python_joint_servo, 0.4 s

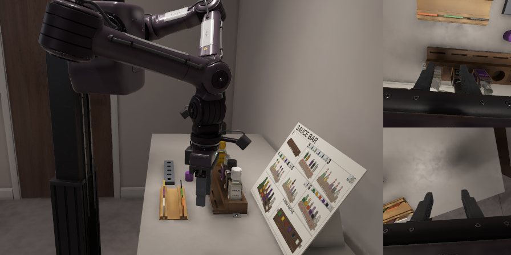R joints 108 79 -124 114 -73 -4 -48, 384 -377 1058, 0 0 -100, -15 -99 0, 50. L joints 109 -10 -126 96 -49 15 -155, 386 -77 1043, 0 0 -100, -17 99 0, 44. Torso joints 915. Base. Camera 418 -1106 1432, -9 96 -27, 99 10 3
right.servo_j([1.878, 1.378, -2.164, 1.989, -1.279, -0.070, -0.837])
right.gripper.move(0.050)
left.servo_j([1.908, -0.174, -2.200, 1.672, -0.859, 0.257, -2.707])
left.gripper.move(0.044)
torso.move(0.915)
base.move(0.000, 0.000, 0.000)

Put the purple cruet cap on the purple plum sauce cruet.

right.servo_j([1.864, 1.341, -2.167, 1.945, -1.262, -0.050, -0.846])
left.servo_j([1.895, -0.184, -2.215, 1.629, -0.853, 0.280, -2.732])
base.move(-0.080, 0.015, 0.001)
